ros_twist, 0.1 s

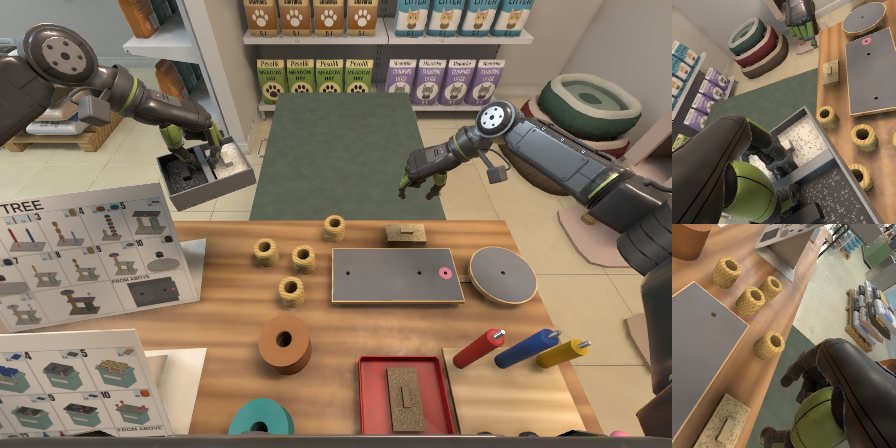R 564 -188 192, 10 0 -99, 3 100 0, 29, tips 15 16 124, 15 77 125, 6 44 74, -10 40 66, -21 40 59. L 515 245 331, -1 1 -100, -50 87 1, 7, tips 15 -35 124, 23 -57 125, 7 -57 125, -10 -43 56, -22 -42 51. Base. Head 0 52. Camera 100 1 680, 61 0 -79, 0 -100 0

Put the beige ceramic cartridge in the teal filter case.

right_twist: {linear: {x: 0.000, y: 0.000, z: 0.000}, angular: {x: 0.00, y: 0.00, z: 0.00}}
right_gripper: {position: 0.030}
right_thumb: {thumb_x: 0.000, thumb_y: 0.000, thumb_z: 0.000}
right_index: {index_x: 0.000, index_y: 0.000, index_z: 0.000}
right_middle: {middle_x: 0.000, middle_y: 0.000, middle_z: 0.000}
right_ring: {ring_x: 0.000, ring_y: 0.000, ring_z: 0.000}
right_little: {little_x: 0.000, little_y: 0.000, little_z: 0.000}
left_twist: {linear: {x: 0.000, y: 0.000, z: 0.000}, angular: {x: 0.00, y: 0.00, z: 0.00}}
left_gripper: {position: 0.000}
left_thumb: {thumb_x: 0.000, thumb_y: 0.000, thumb_z: 0.000}
left_index: {index_x: 0.000, index_y: 0.000, index_z: 0.000}
left_middle: {middle_x: 0.000, middle_y: 0.000, middle_z: 0.000}
left_ring: {ring_x: 0.000, ring_y: 0.000, ring_z: 0.000}
left_little: {little_x: 0.000, little_y: 0.000, little_z: 0.000}
cmd_vel: {linear: {x: 0.019, y: -0.019}, angular: {z: 0.00}}
head: {pan: 0.00, tilt: 0.00}
